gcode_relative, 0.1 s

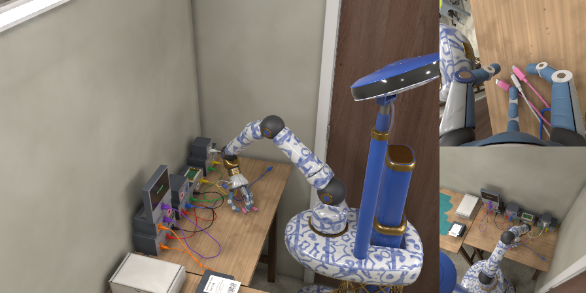R 419 -89 864, -38 52 -76, 45 -61 -65, 51, tips 0 -33 147, 30 18 145, -28 18 145. Base. Camera 140 1453 2189, 20 -82 -54, -98 -21 -4

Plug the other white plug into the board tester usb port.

G91 G1 X2.4 Y1.7 Z-0.1 A-1.1 B-0.5 C-0.8 S69.6
M100 (index) 1.0 -0.5 0.2
M100 (middle) -1.9 -0.2 0.6
